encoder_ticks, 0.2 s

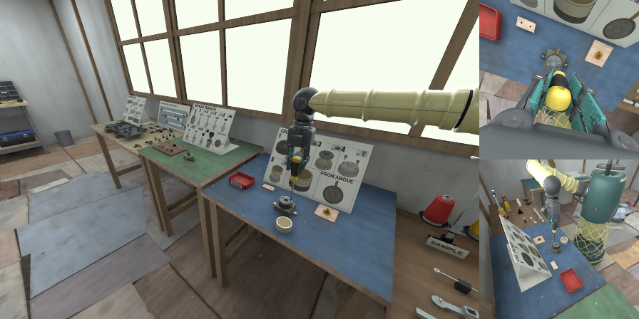R joints 128 40 63 98 -62 -86 -98, 742 -181 223, 0 0 -100, -53 -85 0, 31. Torso joints 494. Base. Camera 141 3 552, 89 4 -46, 5 -100 0
3506,2501,2769,3160,1345,1065,936,31,494,0,0,2048

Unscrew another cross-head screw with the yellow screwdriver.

3479,2511,2807,3163,1324,1045,653,22,493,0,0,2048
